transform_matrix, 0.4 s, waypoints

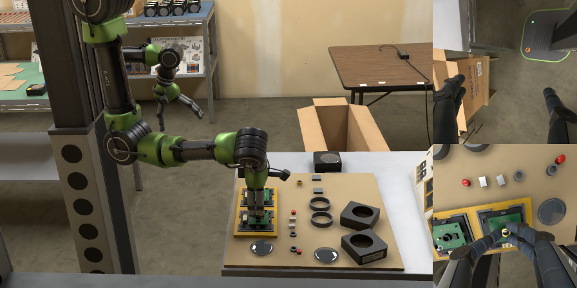R 423 -263 989, 1 0 -100, -6 -100 0, 5, tips 0 -13 144, 12 10 146, -12 9 145. L 137 220 1031, 34 0 -94, -94 0 -34, 126, tips 0 75 145, 12 -74 147, -12 -74 147. Base. Camera 489 -1396 1762, -13 88 -45, 99 11 -6
right matrix: 0.998 -0.063 0.012 0.423 -0.063 -0.998 -0.001 -0.263 0.012 0.000 -1.000 0.989; gripper: 0.005; thumb: 0.000 -0.013 0.144; index: 0.012 0.010 0.146; middle: -0.012 0.009 0.145
left matrix: -0.003 -0.941 0.337 0.137 -1.000 0.002 -0.003 0.220 0.003 -0.337 -0.941 1.031; gripper: 0.126; thumb: 0.000 0.075 0.145; index: 0.012 -0.074 0.147; middle: -0.012 -0.074 0.147
base: 0.000 0.000 0.000

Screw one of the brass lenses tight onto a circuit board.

right matrix: 0.783 -0.622 0.004 0.424 -0.622 -0.783 -0.004 -0.263 0.006 0.000 -1.000 0.989; gripper: 0.000; thumb: 0.000 -0.008 0.142; index: 0.012 0.005 0.144; middle: -0.012 0.005 0.144
left matrix: -0.003 -0.943 0.334 0.136 -1.000 0.005 0.003 0.220 -0.005 -0.334 -0.943 1.031
base: 0.000 -0.001 0.000
